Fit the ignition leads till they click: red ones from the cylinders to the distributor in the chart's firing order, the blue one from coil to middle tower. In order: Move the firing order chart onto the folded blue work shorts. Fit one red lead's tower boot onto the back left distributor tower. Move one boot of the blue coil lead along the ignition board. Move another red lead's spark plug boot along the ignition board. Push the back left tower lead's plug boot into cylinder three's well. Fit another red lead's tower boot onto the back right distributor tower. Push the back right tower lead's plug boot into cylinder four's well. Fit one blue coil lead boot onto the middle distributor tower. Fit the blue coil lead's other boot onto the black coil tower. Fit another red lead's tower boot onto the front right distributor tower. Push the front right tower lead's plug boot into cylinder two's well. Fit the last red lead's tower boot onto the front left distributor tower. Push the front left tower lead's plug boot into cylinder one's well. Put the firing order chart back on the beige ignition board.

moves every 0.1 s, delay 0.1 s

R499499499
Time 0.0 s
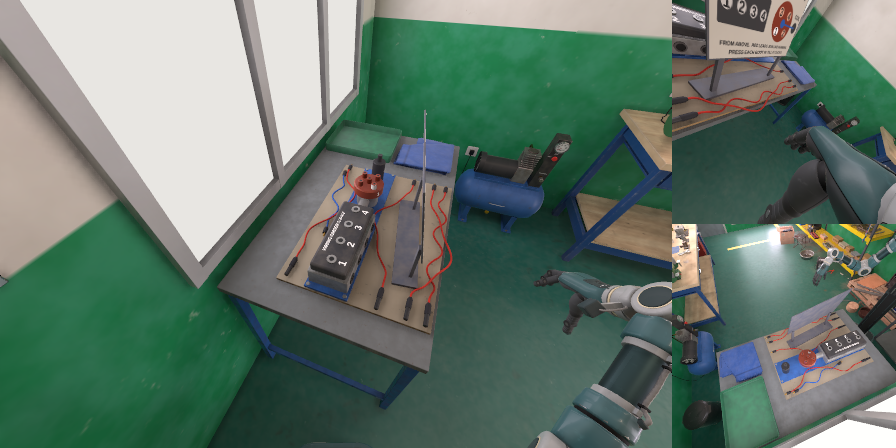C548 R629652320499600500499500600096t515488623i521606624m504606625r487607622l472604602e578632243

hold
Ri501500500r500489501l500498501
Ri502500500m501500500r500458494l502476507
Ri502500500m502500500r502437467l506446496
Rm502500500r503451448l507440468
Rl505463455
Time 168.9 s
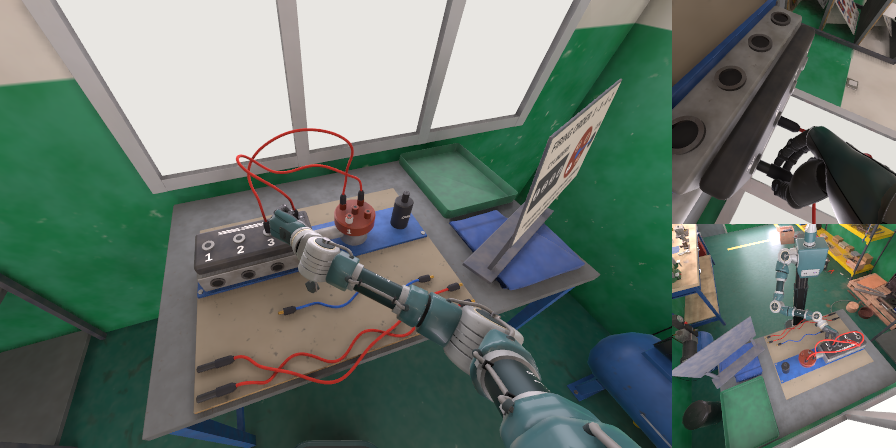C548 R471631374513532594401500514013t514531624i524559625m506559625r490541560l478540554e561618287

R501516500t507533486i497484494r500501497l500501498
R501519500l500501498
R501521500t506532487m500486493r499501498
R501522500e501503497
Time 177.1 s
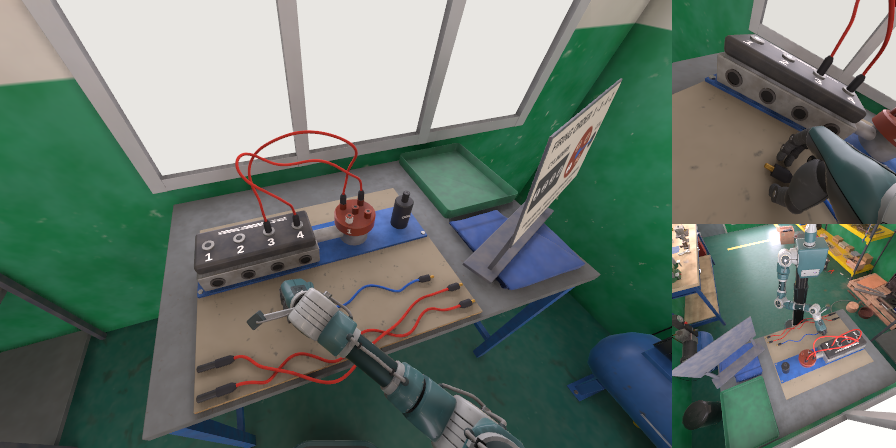C548 R469665323480598497472497596032t515523625i524570625m507570625r490540566l479539560e553637256

Rt500504500i500498500m500497500
Rt500506500i500496500m500495500
R499501499i500496500
Rt500507499i500495500m500495500
Rt500506499i500495500m500495500
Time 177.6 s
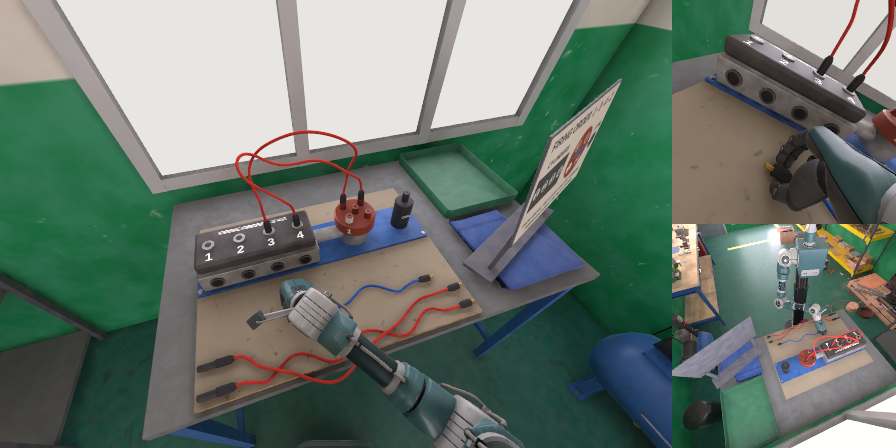C548 R469665323480598497472497596025t515527625i524567625m507567625r490540566l479539560e553637256

Rt500505500i500495500m500495500
Ri500495500m499494500
Rt500498500i499500500m499494500
Ri500501500m500494500
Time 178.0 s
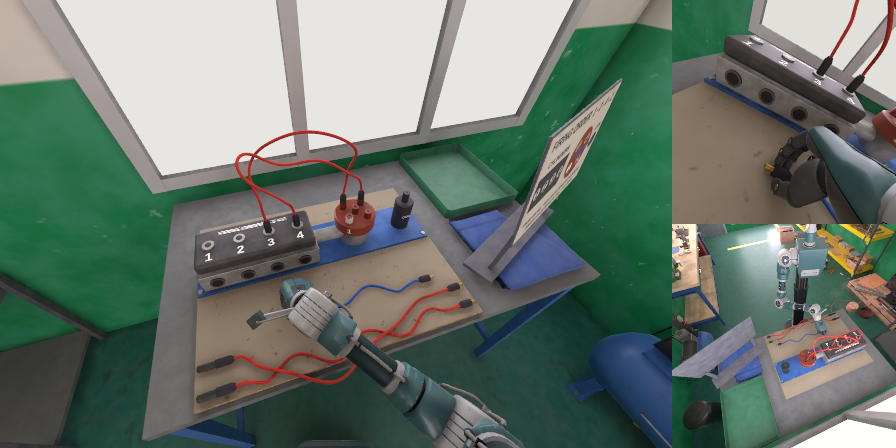C548 R468665323480598497472497596016t515531625i524562626m507563626r490540566l479539560e553637256

Rt500507498i499496499m500496498
Rt501518495i499491498m499492496r500501498l500501498
Rt502527491i498487496m499488494r500500497l501500497
Rt503528489i498486494m499486493r500500497l501500497
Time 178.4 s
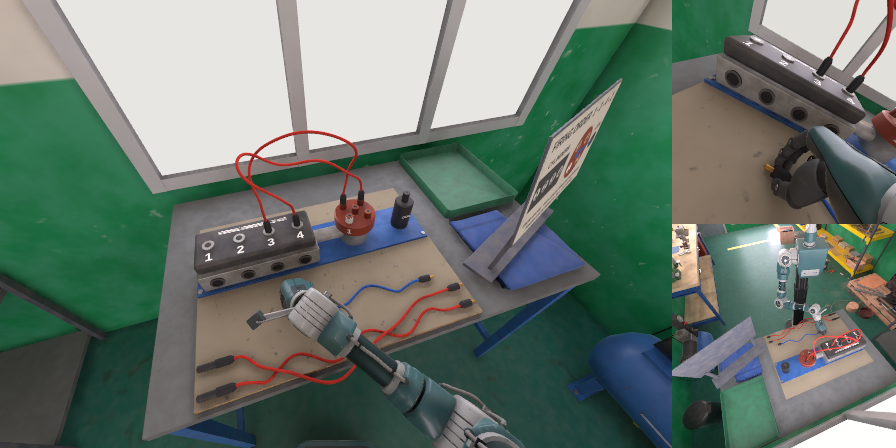C548 R468665323480598497472497596014t515532624i524561626m506561626r490541565l478539559e553637256

Rr500500497l501501497
R500502499i498486495r500500497l501500497
Rm499487494r500500497l500500498
Rr500500497l500500498
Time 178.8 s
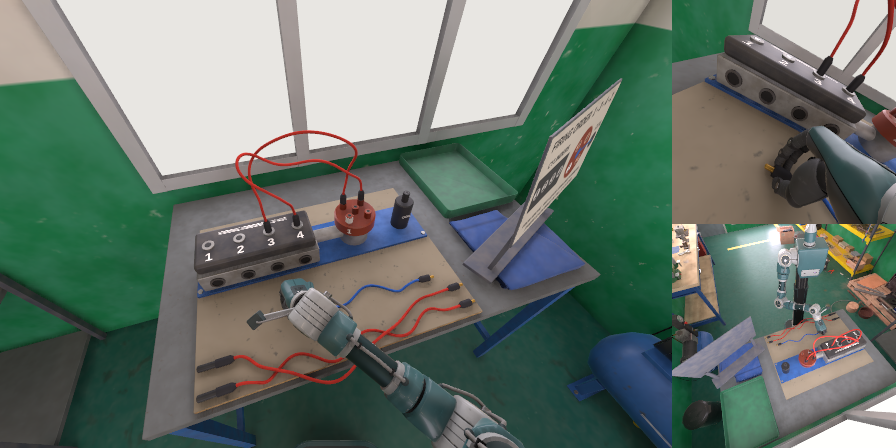C548 R469665323480598497472497596013t515533624i524560625m506561625r490540561l479540555e553637256

R499502499500500500500
Rr500501497l500501498
R500501499
R500500499
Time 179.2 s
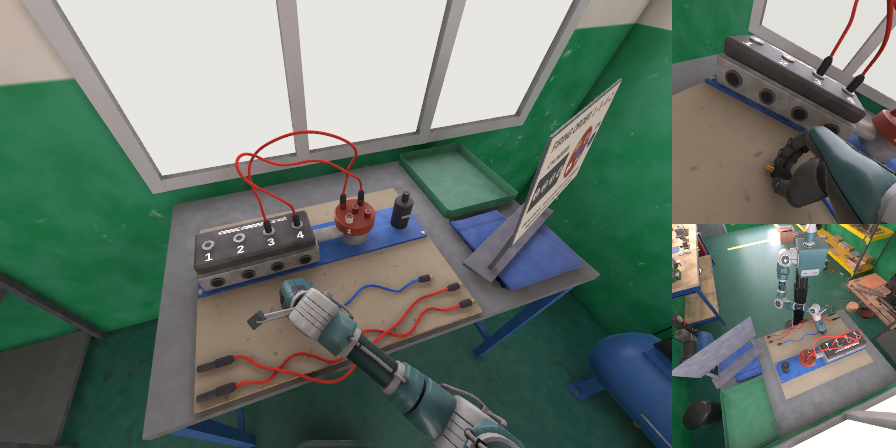C548 R468665323479598497472497596013t515533624i524560625m506561625r490541557l479540552e553637256

R499498499r499501499l500501499
R499496499
R500488499t503520493i498490496m500491496r500501499l500501499
R500480500501499500500t503519493r500501499
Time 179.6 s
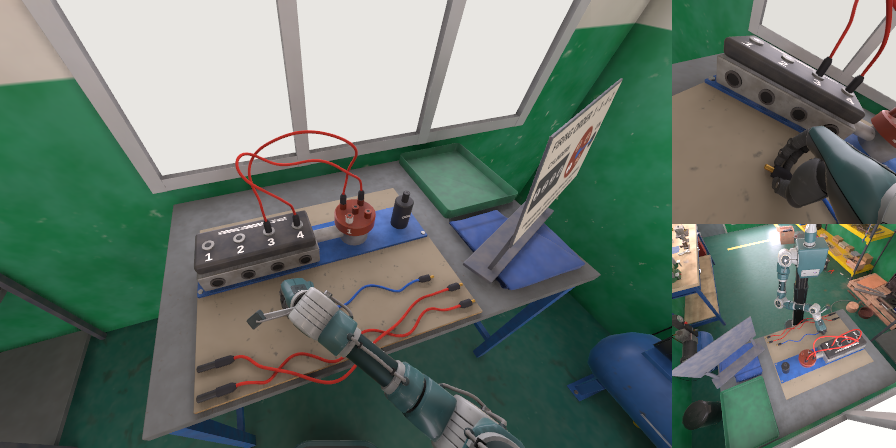C548 R469663323480598497472497596013t515533624i524560625m506561625r490542556l478542551e553637256

R502475502503497498500r500502499
R503474503506495495500i498490497
R506471506510493492500
R508468508512492490500e509489522
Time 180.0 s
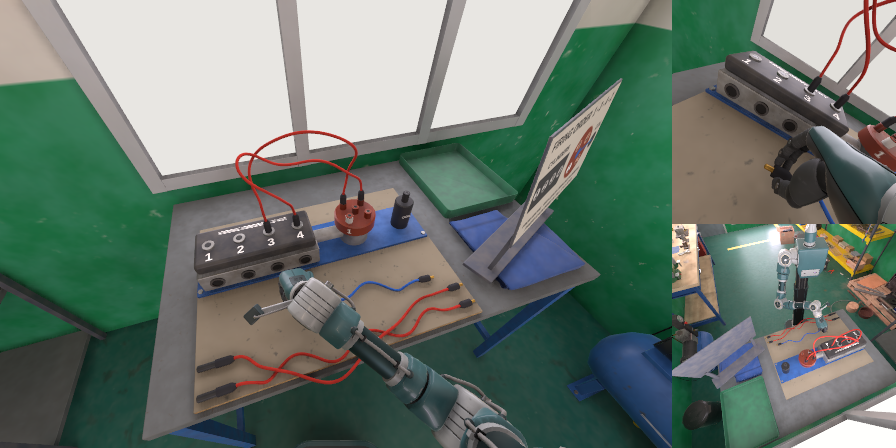C548 R470654324484599502467493594013t515532624i524560625m507561625r490543556l478542551e554636259

R509467509513491489500
R509467509513491489500t503521492i498489496
R510468508513491489500t503520494m499492497
R510468509513490489500
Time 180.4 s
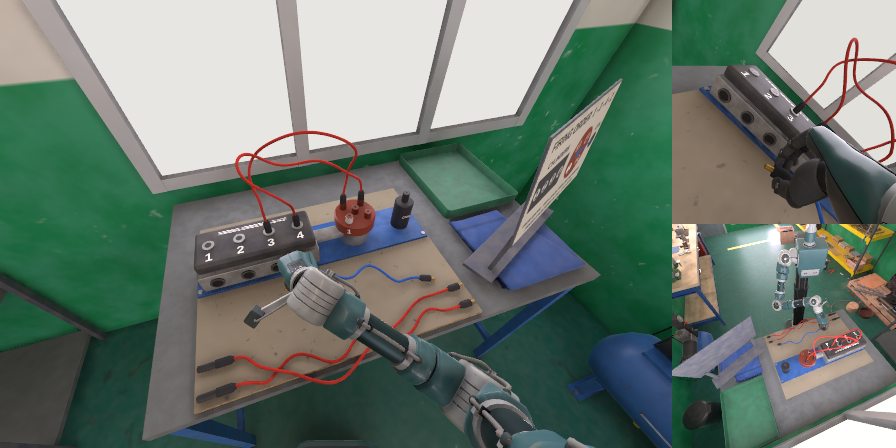C548 R475640329498598520454482587013t515532624i523560625m507561625r490543556l478542551e557632268

R510470510513490490500i499490497
R511473511513491490500
R512476513513491489500
R512478515513490489500
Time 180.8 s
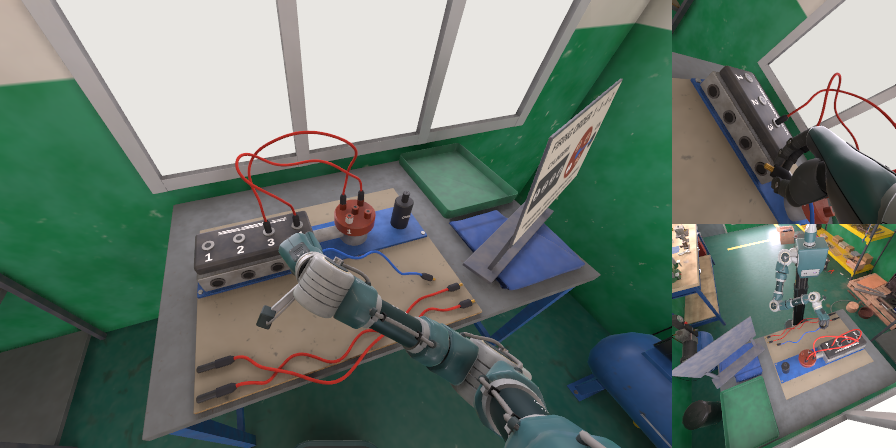C548 R480628335508592538439474575013t515533625i524561626m507561626r490543556l478542551e562626276

R513481516513490489500
R514484517513491490500
R514488519513491490500
R515490521513490490500e526480506
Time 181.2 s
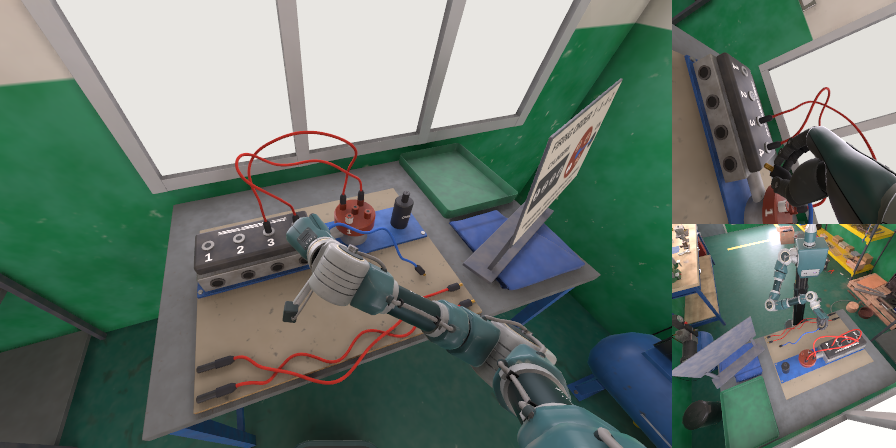C548 R487620343515581556425472560013t516533625i524561626m507561626r490543556l478542551e570619281

R516493523513490489500e527480504
R517495524513490489500t501521492i497488495m499491496e526481501
R517499525513491490500t501520493i498488496m499492497e525483498
R518500527514491490500
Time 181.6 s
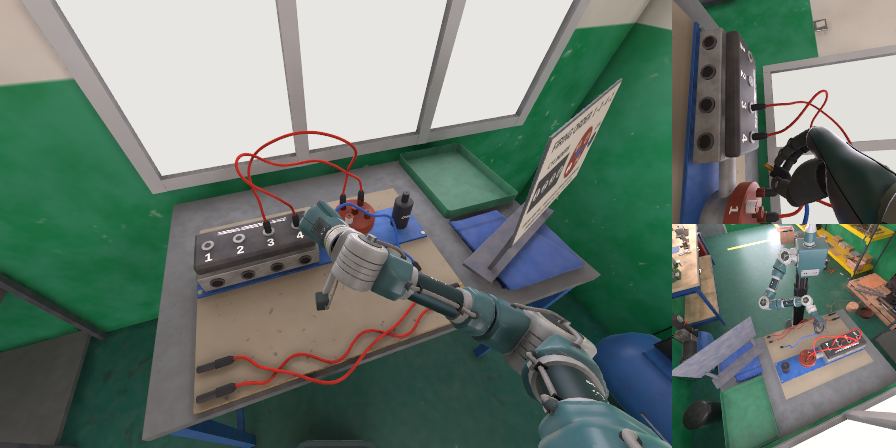C548 R494617354517567572414475544013t516533625i524561625m506561626r490543556l478542551e581611282

R519502528514490489500t502521492i498488496m500491496
R519502528513490489500t501520493i498489496m500492497
R520502528513490490500t501521492i498488496m499491496
R519502529513490490500t501520493m499492497
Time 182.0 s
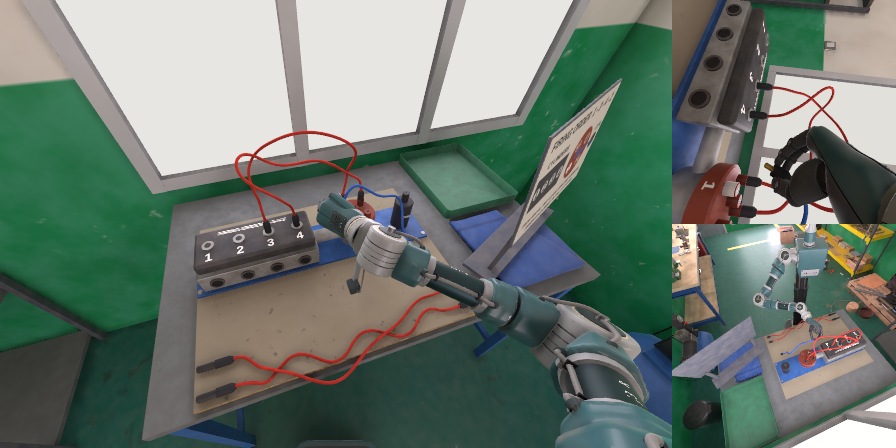C548 R502617367515549586405482527013t515533625i524561626m507561626r490543556l478542551e589604281

R519503529513490490500t502522492m499490496
R519503528513491490500t502521492m500491496
R518504525513491490500t502520493m500492496
R515506522511492491500
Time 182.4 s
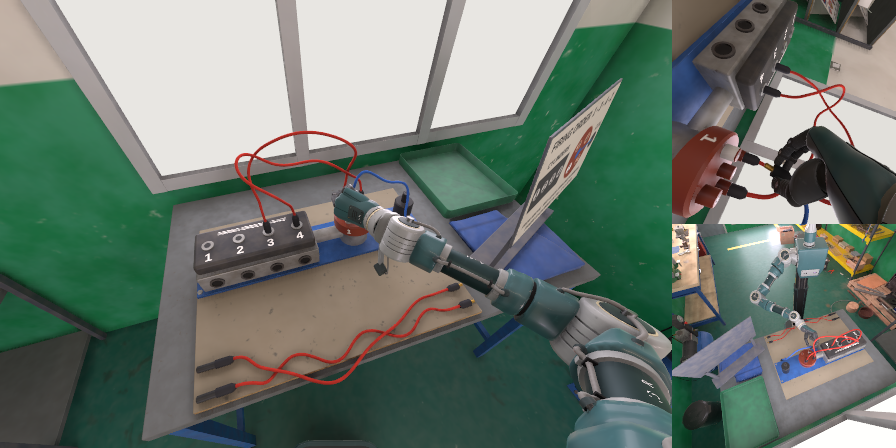C548 R510618379508530595401492511013t516533625i524561626m507561626r490543556l478542551e594599281

R510509516508494493500t501520493
R506512509m499492497
R502515504502499499500t501521492
R500515501
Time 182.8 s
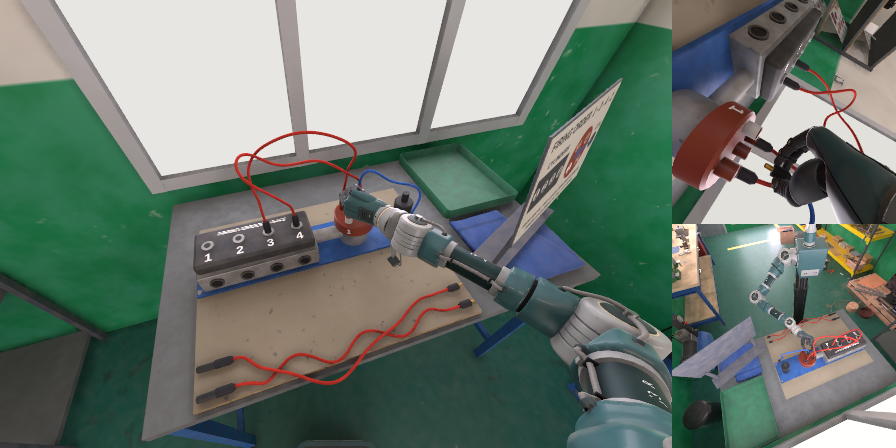C548 R515622386503520598400499504013t516533625i524561626m507561626r490543556l478542551e594599280

R499510499t501520493
Rt501521492
Ri497487495
Rt501519493i497488496
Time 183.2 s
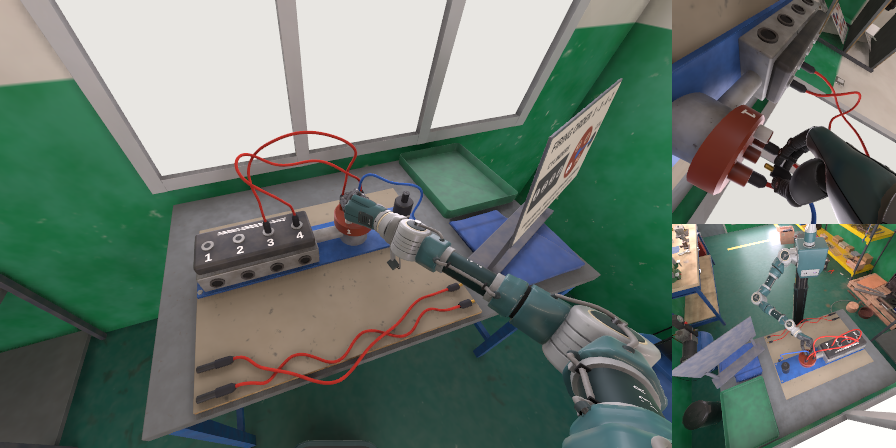C548 R515625386503520598400499503013t515533624i524561626m506561626r490543556l478542551e593603279

hold
R499500499500500499500
hold
hold
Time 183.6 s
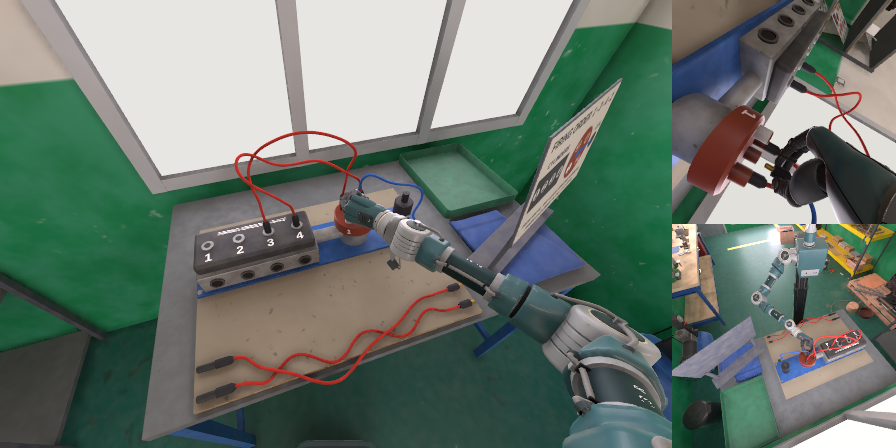C548 R515626386503520598400500503013t515533624i523561626m506561626r490543556l478542551e593603279

hold
R497501499
R495504500
R495505500
R497504499
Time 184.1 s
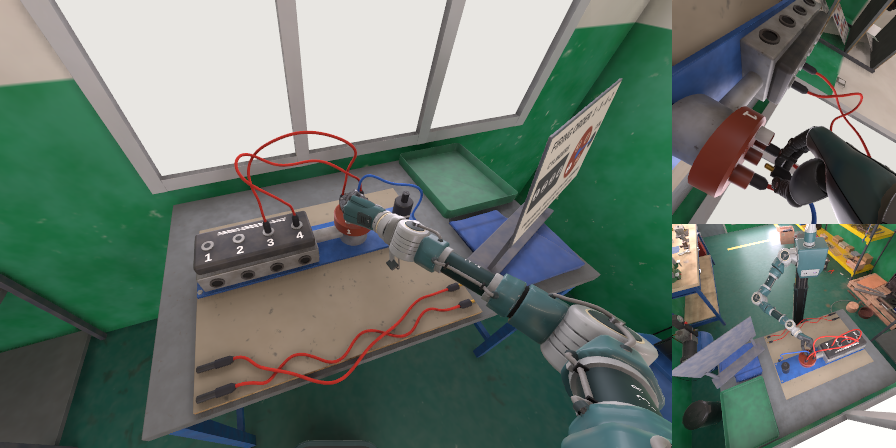C548 R514627386503520598400500503013t515533624i523561626m506561626r490543556l478542551e592603279

R499504499
R500505499
R499505499500500499500
R498504499500500498500
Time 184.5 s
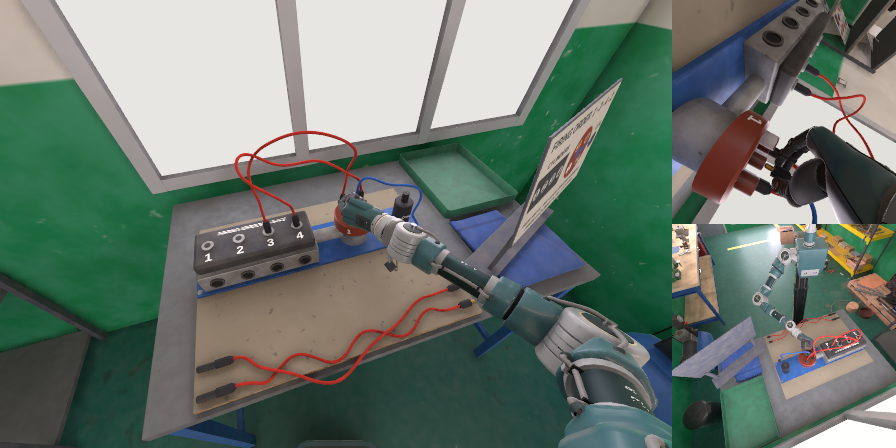C548 R514629386503520598400500503013t515533624i523561626m506561626r490543556l478542551e591605279

R498503499500500497500m500493498
R498503499500500496500t503523492i498487495m500492497
R499503499t503525490i498486495m499490496
R500503499500500499500t504527489i498485494m499489495
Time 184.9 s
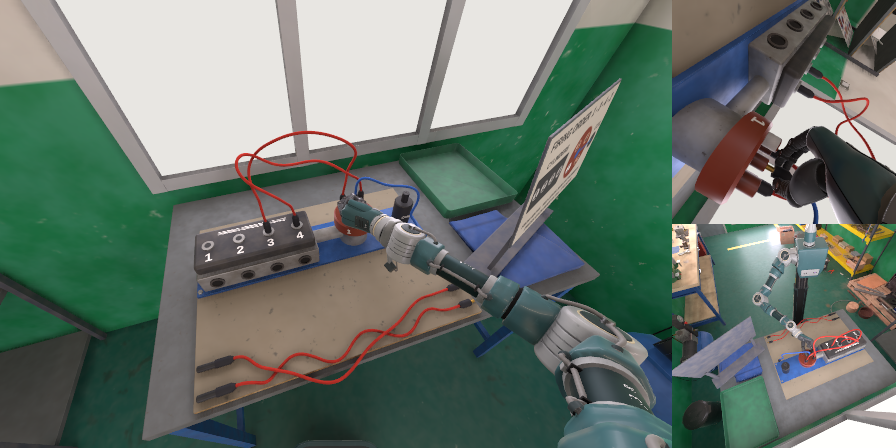C548 R513629387504519598400503503013t514533624i523560626m507561626r490543556l478542551e591604280

hold
hold
Rt505527489
hold
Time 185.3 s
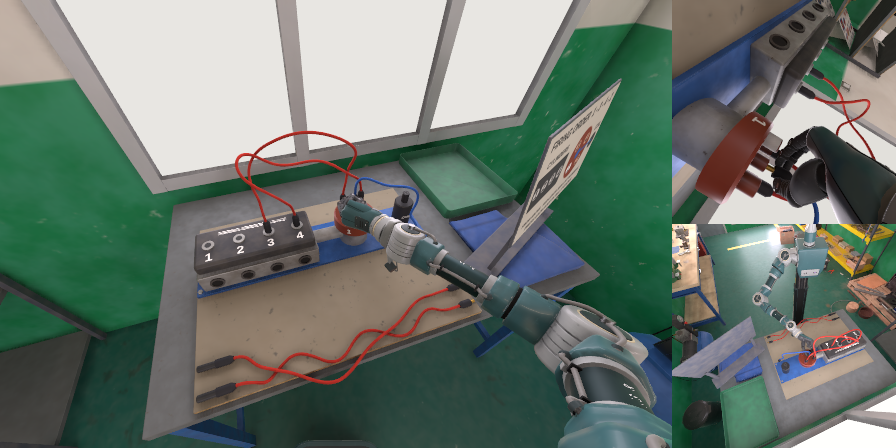C548 R513630387504519598400504503013t513533624i523560625m506561626r490543556l478542551e591604280

hold
R500505499
R500507500
hold
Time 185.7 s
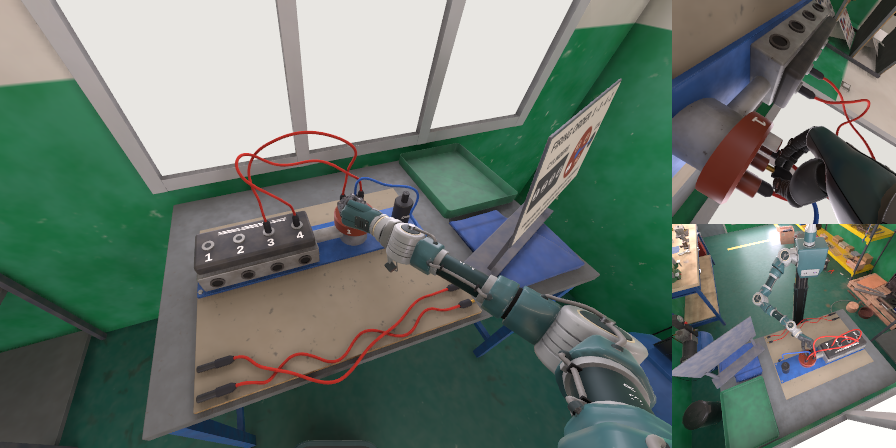C548 R513630387504519598400504503013t513533624i523560625m506561626r490543556l478542551e591605280

hold
R501506500
hold
Rt505518494i499490497m500492497
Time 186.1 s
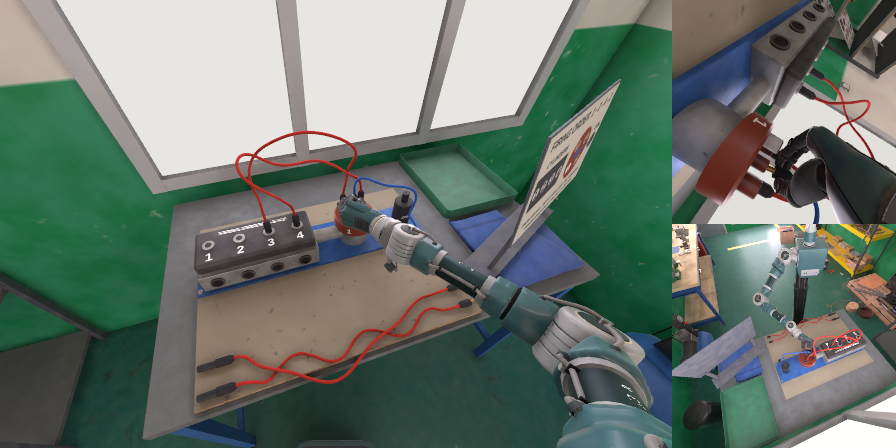C548 R513630387503518598400504503012t512533624i523560625m506562626r490543556l478542551e590605280

Rt501504499i500498499m500498499
Rt500499500i500501500m500501500
Rt500499500i500501500m500501500
Rt501499500i500501500m500502500
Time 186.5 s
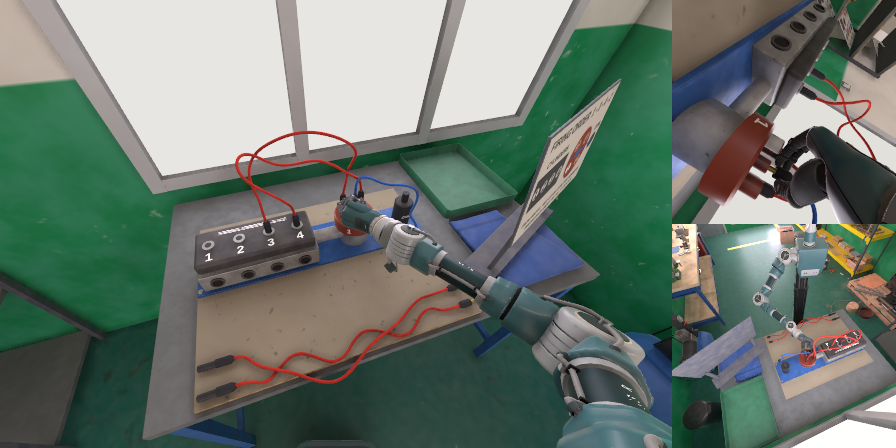C548 R513631387504519598400504503016t511531624i523561625m506562626r490543556l478542551e590605280

Rt501499500i500503500m500503500
Rt501497500i500503500m500504500
Rt501498499
hold
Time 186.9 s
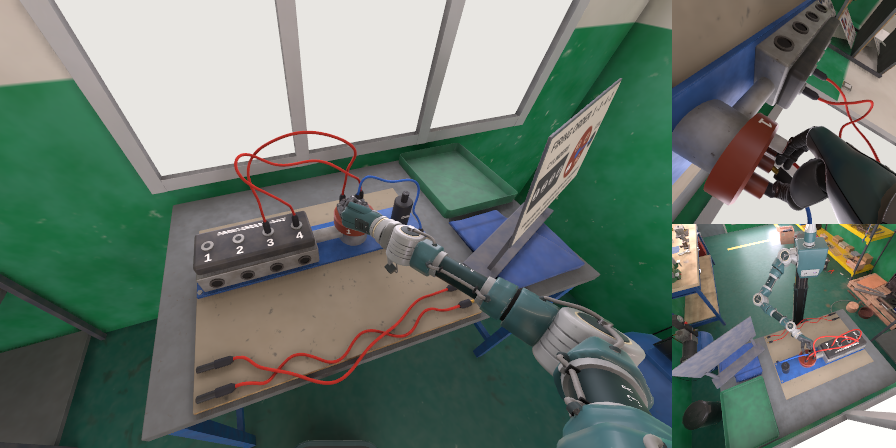C548 R513632387504519598400504503022t512528625i523564625m506565626r490543556l478542551e590605279

hold
hold
R499496498
R499494498
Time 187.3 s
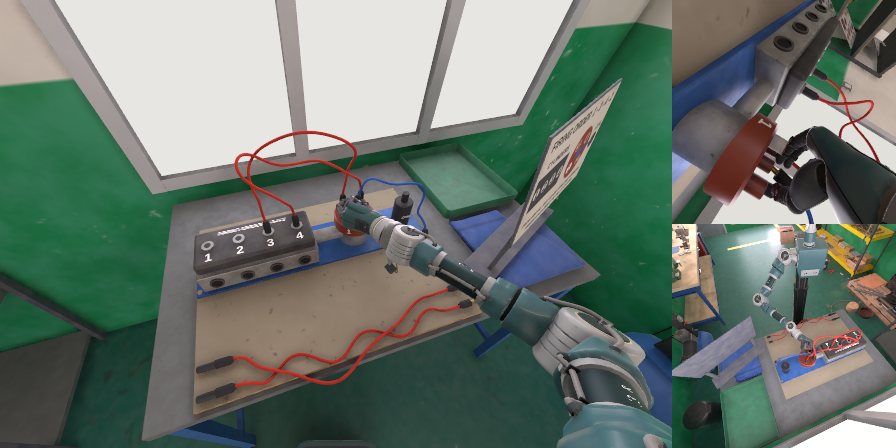C548 R513632387504519598400504503025t512526624i523564625m506567626r490543556l478542551e590605279

hold
Rt499502500
hold
hold
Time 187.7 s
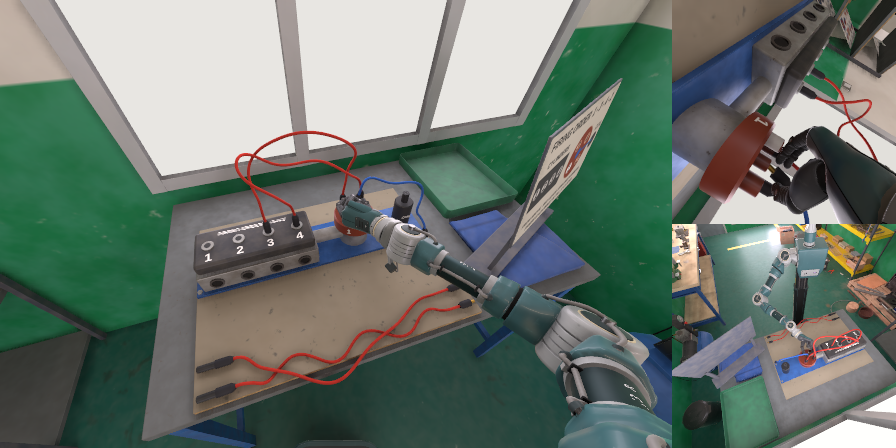C548 R513630386504519598400504503025t513526624i523564625m506567626r490543556l478542551e591604280

Rt499502500
Rt503500500i501495500m500493499r500497510l501497509
hold
Rt502500500i500495500m500493499r500498508
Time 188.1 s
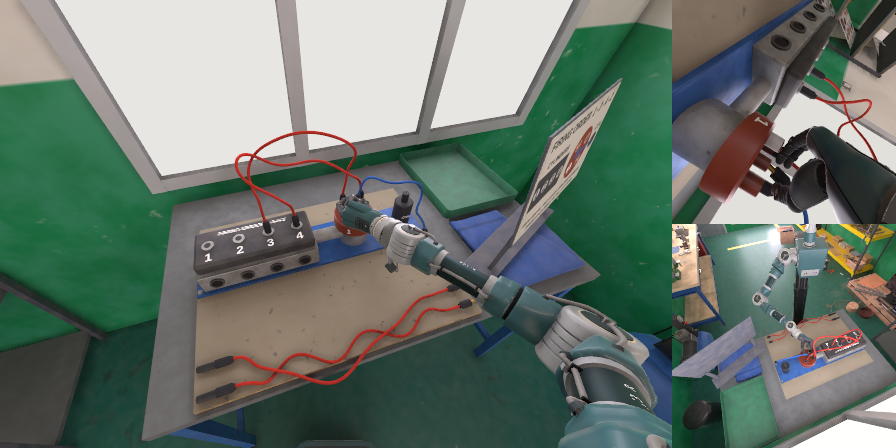C548 R513630386504519598400504503022t514526624i524562626m506563626r490541561l479539556e591604280

Ri500495500m500495500
Ri500494500m500495500
Ri500499500m500495500
Rm500495500
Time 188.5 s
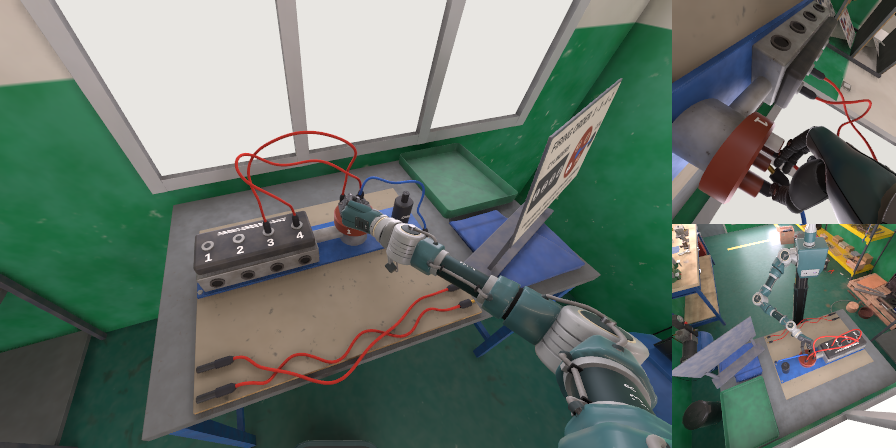C548 R513630386504519598400504503018t515525625i524558626m506557625r490540566l479539560e591604280

Rt500503500i499499499m500497500
Rt501514497i498491497m500496497r500500499l500500499
Rt502523494i498487496m499492495r500500497l500500497
R499501499t501515496i499491497m500496497l501500497
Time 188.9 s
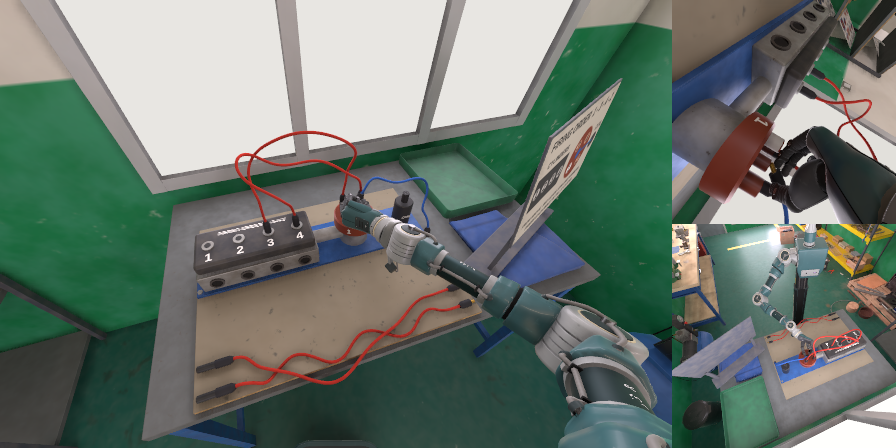C548 R513630386504519598400504503012t515528624i523556625m506552625r490540566l479539560e591604280

R500506500t501504499i499495499m500500501r500500497
R501511501t501500500i500498500m500503502r500500497l501501497
R502515501i500498500r500501498l500501498
R501515502t502503499
